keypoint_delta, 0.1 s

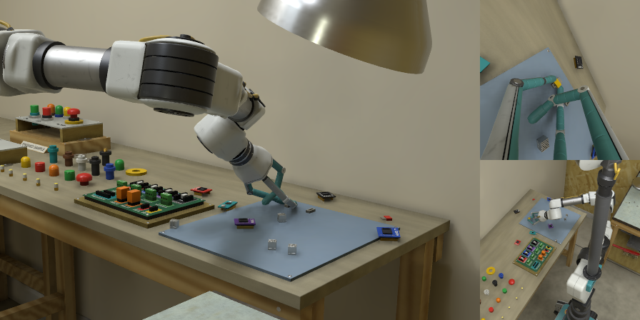R 118 398 1389, 54 62 58, 84 -39 -37, 37, tips 0 -16 200, -38 -22 123, -13 8 201. Base. Camera 418, 0 22 98, 100 -2 0

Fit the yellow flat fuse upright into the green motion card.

R499498500513494494488506505t500506498i500500500m507491497 B500500500
